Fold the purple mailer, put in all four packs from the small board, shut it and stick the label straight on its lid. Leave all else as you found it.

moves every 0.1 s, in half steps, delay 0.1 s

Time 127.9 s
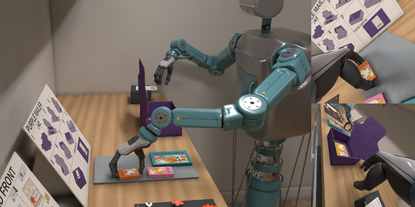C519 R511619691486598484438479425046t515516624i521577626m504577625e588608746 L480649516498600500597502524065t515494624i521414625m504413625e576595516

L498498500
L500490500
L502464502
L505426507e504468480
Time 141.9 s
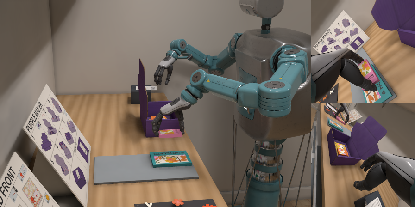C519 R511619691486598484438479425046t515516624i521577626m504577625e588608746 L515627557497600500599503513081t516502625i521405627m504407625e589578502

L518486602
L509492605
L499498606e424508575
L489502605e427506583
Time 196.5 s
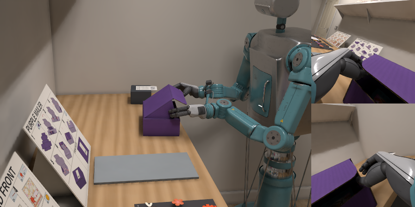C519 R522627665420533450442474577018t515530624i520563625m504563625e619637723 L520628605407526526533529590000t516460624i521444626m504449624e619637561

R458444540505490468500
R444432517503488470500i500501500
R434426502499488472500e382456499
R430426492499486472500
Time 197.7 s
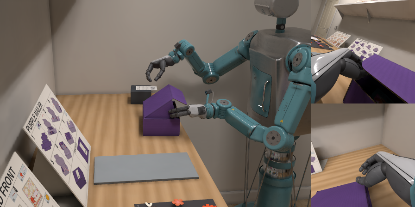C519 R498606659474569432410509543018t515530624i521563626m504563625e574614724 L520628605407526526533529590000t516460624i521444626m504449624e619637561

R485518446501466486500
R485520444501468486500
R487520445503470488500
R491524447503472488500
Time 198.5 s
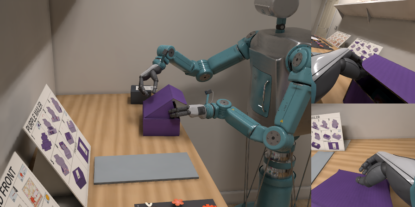C519 R496617637517572433403525502018t515530624i521563626m504563625e564608710 L520628605407526526533529590000t516461624i522444626m505449624e619637561

R504510498
hold
hold
R504500504500502500500 Lt497489496i498512496
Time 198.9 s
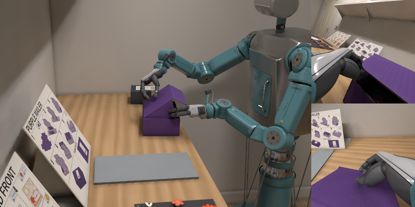C519 R497620636517572432403525502018t515530624i521563626m504563625e566610710 L520628605407526526533529590000t516461624i523444626m505449624e619637561

R505500507500504500500 Lt499496499i499504499
R505500509500504500500 Lt500501500i500499500m500499500
R505502509500504498500e503498512 L500502500t500501500m500498500
R505500507500504498500 Lt499502500i500499500m500498500
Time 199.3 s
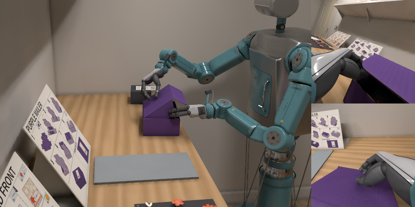C519 R498620637515572432403525505018t515530624i521563626m504563625e566611711 L520629605407527526533529590001t517462625i522443626m505448624e619637561

R505500507500506500500 L500500500500500500500t499503499i500498499m500497500
R507502509 Lt499506499i500495499m500494500
R507500507500504500500t499500500 L508498501t499511500i500489499m500487501
R504500504 L544498502i499491499
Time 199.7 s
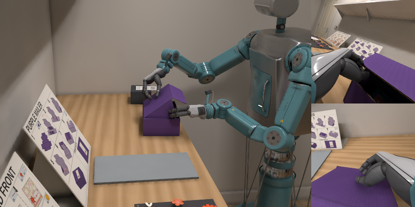C519 R499620639513572432404525508017t517531624i521563626m504563625e567611714 L520629605407527526533529590009t516466624i522439625m505444624e619637561

Rt498498501 L577496497500502496500i499495500m499491501
L559492473501510486500e541496446
Rt497498501 L521486448502520476500e516478417
L500480438501524472500e501464406
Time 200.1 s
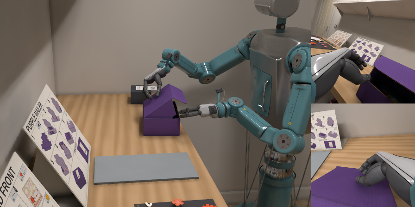C519 R500620640512572431404525509017t516531624i521563626m504563625e568611714 L532628602411533531540525588026t515474624i522432625m504433625e627638556

Rt497498500 L499470444496524474500e490456411
L497442466488526479500e468452429
Rt497497500 L493414491481526486500e444450449
L491404511477526492500e428450469
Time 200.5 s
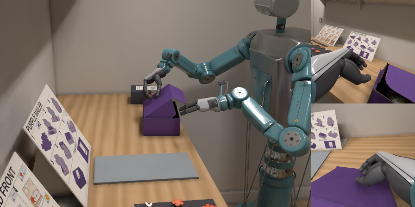C519 R500620639512572431404525509017t516531624i521563626m504563625e568612714 L532619592425550544559521578027t515474625i522432625m504433625e624629537

L495412528474526494500e425456487
L503446558478524500500e436480518
Rt496497500 L510482589479522508500e452506546
R502502500 L513504604481518512500e464518561
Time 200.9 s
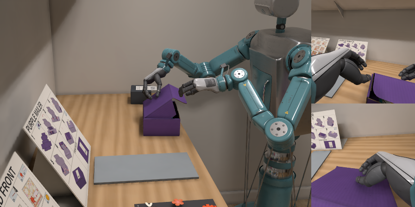C519 R500620639512572431404525509017t516531624i521563626m504563625e568611714 L532604602434559547572532561027t515474625i522432625m504432625e609621535

L514510606485516513500e470518566
L514512608485518511500e474516566
L514512608485518511500e474512566
L514512606485518513500e476508566
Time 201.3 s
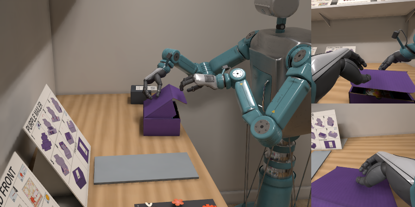C519 R500620639512572431404525509017t515531624i521563626m504563625e568611714 L535606625435559548576546546027t515474625i522432625m504432625e602624549

Rt497497501 L515512598485516513500e478504560
L510506561491510507500
L504502522
hold
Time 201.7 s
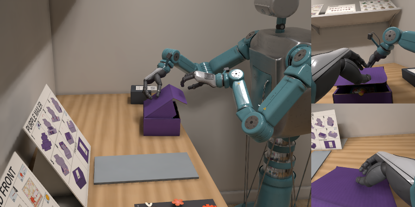C519 R500620639512572431404525509018t515530625i521563626m504563625e568611714 L537608642435559548576555535027t515474625i522432625m504432625e598625561

Rt498497500
hold
hold
R502502500 L496514498t500495500i500504500m500504500
R504502500 L492526497498502500500t501491498i499504499m500502499
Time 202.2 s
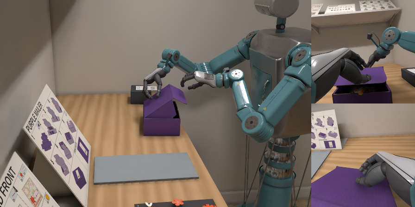C519 R500620639512572431404525509018t515530624i521563626m504563625e568611714 L537608642436559549576554535027t515474625i522432625m504433625e598626561

R504502502500502500500t498498501 L492530499t500497500i500501500m500501500
L492530499t500496499i500502500m500501500
L490530499t501488497i500508498m500504499
R502502500t498497500 L488530499t500501500i499500500m500499500
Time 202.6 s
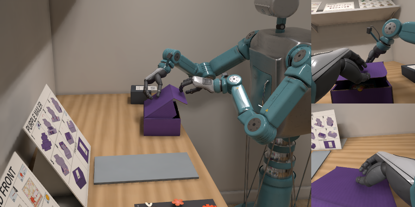C519 R500620640512572431404525510017t515531625i521563626m504563625e568612714 L535615641436559549577555534018t515468624i521436625m504435625e600627559

L486528499t501492498i499505499m500503500e501500492
L482528498t499507502i500497501m500500501
L478526498m500500502
R502500500500500502500 L480528500t499507502
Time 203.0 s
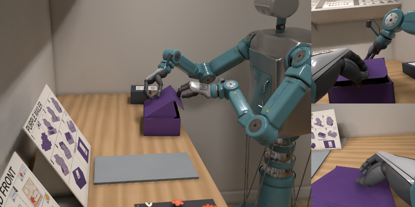C519 R501621640512572431404525510019t514529624i521563626m504563625e568612714 L532621641436559549576555534011t516464623i521439624m504438624e601627558

R506504501501500506500t500499500 L482532500
R508510501501500510500t501500500 L484536501m500498501
R512512499501500514500 L492532499
R512512499503500516500t500499501 L500528500m500497501
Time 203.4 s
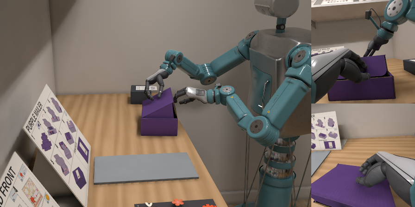C519 R502622640508573432403520510018t515530624i521563626m504563625e570613716 L529627641436559549576555534017t515470625i521437625m504438625e602628558

R512512499502500518500 L506522501e506502497
R510514499502500518500t499498501 L508514501
L506506501m500497501
Rt498497500
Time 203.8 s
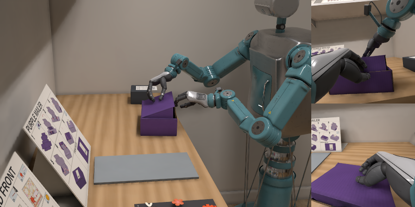C519 R504624640498574433401507510017t516531624i521563626m504563625e574617718 L530631641436559548576555534018t515470625i521437625m504437626e604629558

R502504498 Lm500500499
Rt497497500 Lm500501499
R500504500500500502500 L502498498
R500506500501502508500t497496501 L511492495
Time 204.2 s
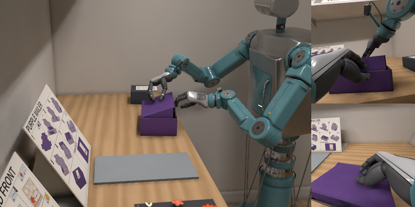C519 R504624640498574433401507510016t516532624i521563626m504563625e575618719 L531631641436559549577555534018t515470625i521437625m504436625e604629558

R502512502503504516500 L521482488
R506520503502504522500t496496501 L519464470
R510526501504502526500 L511448451e498482454
R510530499505500531500t496498500 L496450433e496470439
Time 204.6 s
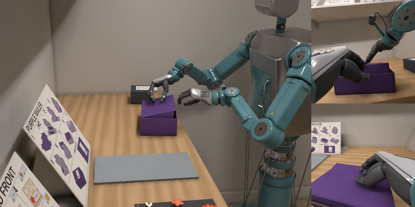C519 R504626640487574434401494513019t516529625i521563626m504563625e579621720 L534625636436559549577555534018t515470625i521437625m504436625e605629554

R510528499503500528500t496499500 L482464428500502498500e496464431
R506520501502500518500 L467484443497510492500
R502512502501500508500 L457500464495518484500
R498508502t497499500 L452508474496522480500
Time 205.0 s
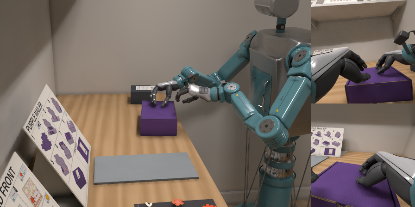C519 R506630640475572436403477512019t515529625i521563626m504563625e586626721 L530620623441563551580552529018t515470625i521437625m504436625e604621541

R498510502 L452510474496522480500
R498510502 L454510474496522480500
R498512502502500500500t497499500 L456508476496520482500
L471506485497512488500
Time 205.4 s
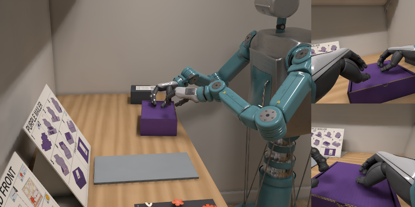C519 R506631640474572435404476512018t515530625i521563626m504563625e587626721 L520622618460572557591539514018t515470625i521437625m504436625e599610532

Rt496499500 L491502493
hold
hold
R487494509 L477490466497512490500e489444469
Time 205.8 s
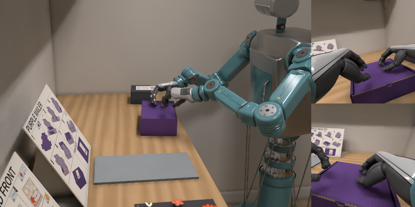C519 R506631640474572435404476511018t516530624i521563626m504563625e587626722 L519622617465574557593536510018t515470625i521437625m504436625e597605530

R476478516 L458480432496524480500e483394448
R472468516 L455470424496524480500e484382454
R481466512t502500500 L464472434498518482500e487392471
R485470515500502502500t503501500 L465476439497516484500e487418487
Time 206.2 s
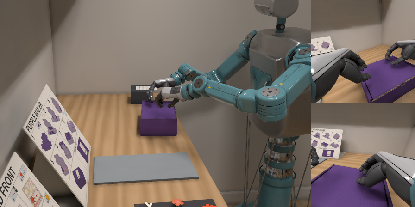C519 R502626643475573436404476512019t512529624i521563626m504563625e584623723 L512619605483579559597525495018t515470625i521437625m504436625e594588522

R494470526505506507500 L465478443497516484500e490450497
R507470537513510513500 L472480451497514486500e488472505
R522476542518512518500 L486488475499510492500e491486505
R534484545522516518500 L497496494
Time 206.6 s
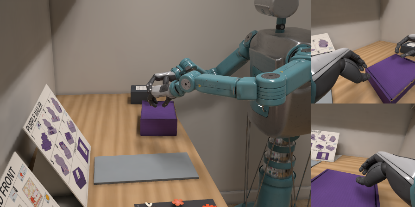C519 R502620649466574442406469515018t515530625i521563626m504563625e583621725 L506614593497581559598514485018t515470625i521437625m504436625e591576521

R538488548524518520500 L500500500
R540490548524516520500
R540490546524516520500
R538490546524516520500e532502525
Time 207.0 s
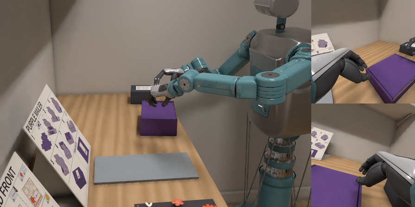C519 R509617660449576460414453519018t515530625i521563626m504563625e590623731 L506614593498581559598514484018t515470625i521437625m504436625e591575521

R538492546524518520500e532502525
R538492548524518520500
R538492548524516520500
R534492543524516520500
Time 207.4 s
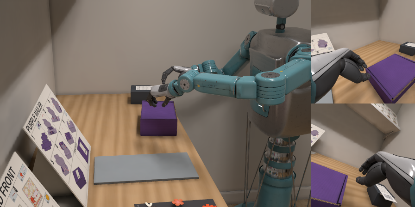C519 R517615671434572481425436519018t515530625i521563626m504563625e597624736 L506614593498581559598514484018t515470625i521437625m504436625e591575521

R522496526515510513500
hold
hold
hold
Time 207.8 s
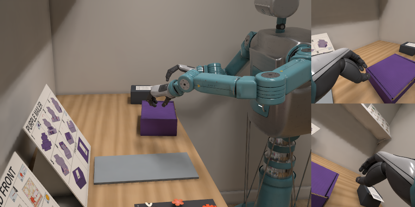C519 R520614676427568491432429517018t515530625i521563626m504563625e602624739 L506614593498581559598514484018t515470625i521437625m504436625e591575521

R500500500
hold
B499500495
B497500481
B494501465
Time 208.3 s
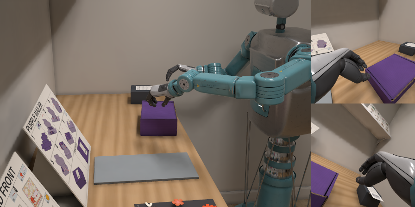C519 R521614678427568492432429518018t515530625i521563626m504563625e603624739 L505614595499581559598514483018t515470625i521437625m504436625e591575522

B492501457
B493500461
B496500476
hold
